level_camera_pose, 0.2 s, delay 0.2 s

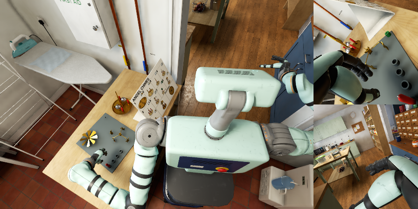R 535 570 615, -52 37 77, 82 -3 57, 81, tips 13 -10 103, 18 89 104, 3 90 105. L -366 885 229, -5 99 11, -28 9 -95, 24, tips 13 -21 104, 20 -58 106, 6 -58 105. Base. Camera 1871, -5 83 55, 100 6 0
R634642404448537577582497557081t500500500i500500500m500500500 L409721307495599511472509405024t500500500i500500500m500500500 B500500500

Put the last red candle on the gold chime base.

L410728300502599511477511403024t500501500
